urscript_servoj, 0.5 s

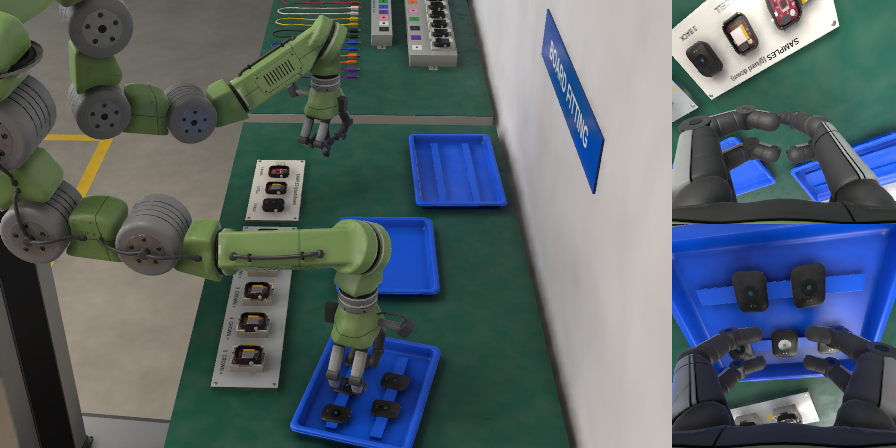R joints 1 9 65 23 139 120 -118, 589 -206 837, 0 0 -100, -24 -97 0, 42, tips 18 -29 130, 18 29 131, -18 29 130, -18 -29 131. L joints 30 -6 68 55 112 158 -32, 463 414 899, 0 0 -100, 41 91 0, 0, tips 0 0 147, 18 -11 108, -18 -11 108, -18 12 108. Torso joints 678. Base. Camera 687 -1335 1883, -10 83 -55, 99 11 0
servoj([0.0178, 0.1609, 1.1345, 0.4038, 2.4283, 2.0897, -2.0619]) # right
rq_move(171) # right
set_thumb([0.018, -0.029, 0.130]) # right
set_index([0.018, 0.029, 0.131]) # right
set_middle([-0.018, 0.029, 0.130]) # right
set_ring([-0.018, -0.029, 0.131]) # right
servoj([0.5154, -0.1055, 1.1797, 0.9602, 1.9484, 2.7500, -0.5600]) # left
rq_move(255) # left
set_thumb([0.000, 0.000, 0.147]) # left
set_index([0.018, -0.011, 0.108]) # left
set_middle([-0.018, -0.011, 0.108]) # left
set_ring([-0.018, 0.012, 0.108]) # left
set_torso([0.678])
set_base([0.000, 0.000, 0.0000])

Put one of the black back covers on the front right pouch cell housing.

servoj([0.0203, 0.1721, 1.0940, 0.4093, 2.4484, 2.0539, -2.0443]) # right
servoj([0.5138, -0.1060, 1.1817, 0.9589, 1.9469, 2.7515, -0.5603]) # left
